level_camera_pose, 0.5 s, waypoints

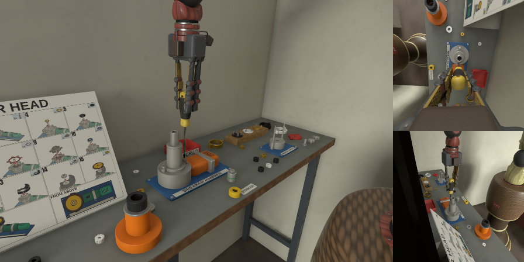R -25 172 661, -1 100 0, -75 0 66, 31. Camera 411, 1 36 93, 100 -3 0
R494543415499600500425500566031

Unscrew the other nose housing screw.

R493543416500600500536500593022
